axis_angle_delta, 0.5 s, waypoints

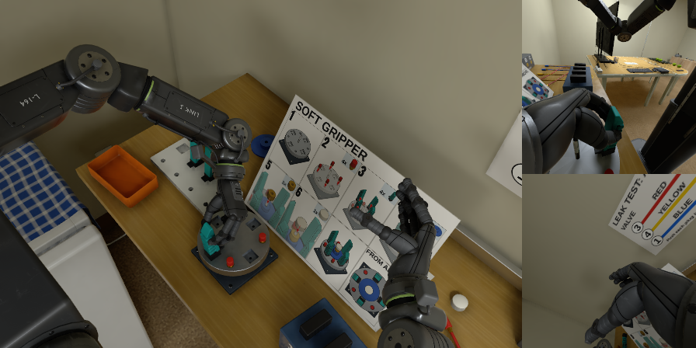R 515 -231 443, 17 97 17, 98 -15 -15, 81, tips 13 -10 103, 18 89 104, 3 90 105, -11 90 102, -24 88 86. L 413 45 143, -73 3 -68, 5 100 -1, 18, tips 13 -23 104, 21 -53 105, 6 -54 105, -8 -36 47, -18 -35 43. Base. Camera 118 -403 998, 43 45 -78, 72 -69 0

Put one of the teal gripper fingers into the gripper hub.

left position: 0.0 0.0 -0.8; gripper: 0.3; thumb: 0.2 -2.0 -0.6; index: -0.2 0.9 -0.3; middle: -0.1 0.9 -0.4; ring: 0.0 0.1 0.0; little: 0.0 0.0 0.0
base: 0.0 0.0 0.0
